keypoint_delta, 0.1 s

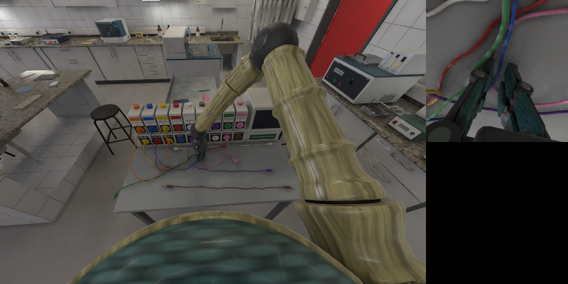R -79 746 555, 0 100 0, 91 0 -42, 16. Camera 776, 0 74 67, 100 0 0

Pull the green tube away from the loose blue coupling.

R501507501500500500500501500
